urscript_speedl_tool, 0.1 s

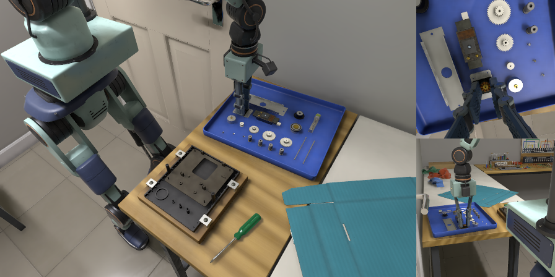R 65 555 603, 1 100 0, -53 0 -85, 18. Base. Camera 585, -5 75 65, 100 6 0

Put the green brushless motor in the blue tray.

speedl(in_tool([0.000, 0.000, 0.000, 0.00, 0.00, 0.00]), a=5)
rq_move(195)
set_base([0.000, 0.000, 0.00])
